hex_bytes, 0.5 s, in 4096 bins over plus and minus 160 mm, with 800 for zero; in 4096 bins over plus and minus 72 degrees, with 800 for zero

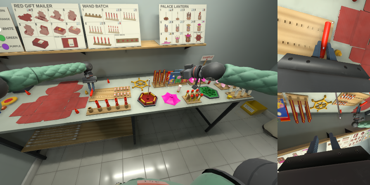R 238 310 545, -57 42 70, -78 0 -63, 36. L -432 555 656, 6 92 -39, -99 0 -16, 19. Base. Camera 613, 0 67 75, 100 0 0

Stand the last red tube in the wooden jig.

7FC80A7F3800800800AB2C237B17B77FB4A67FFFFF800800800
